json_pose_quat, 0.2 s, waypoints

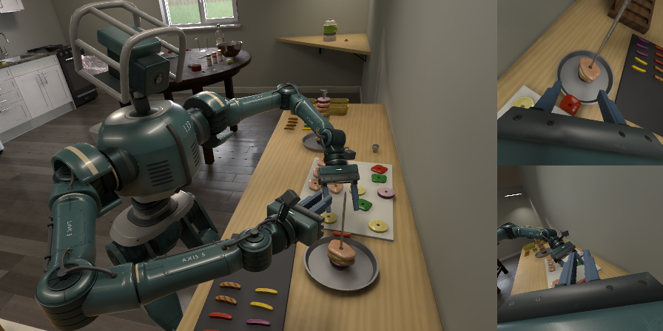R 527 59 283, 16 99 -3, 99 -16 -1, 14. L 505 245 129, 42 -56 -71, -79 -61 1, 67. Base. Camera 764 -464 704, -56 67 -50, 80 60 -9
{"right": {"position": [0.527, 0.059, 0.283], "rotation": [0.452, -0.549, -0.465, -0.527], "gripper": 0.014}, "left": {"position": [0.505, 0.245, 0.129], "rotation": [0.173, 0.830, -0.407, 0.340], "gripper": 0.067}, "base": [0.000, 0.000, 0.000]}

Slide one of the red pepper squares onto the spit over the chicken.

{"left": {"position": [0.505, 0.255, 0.099], "rotation": [0.210, 0.788, -0.463, 0.349]}}
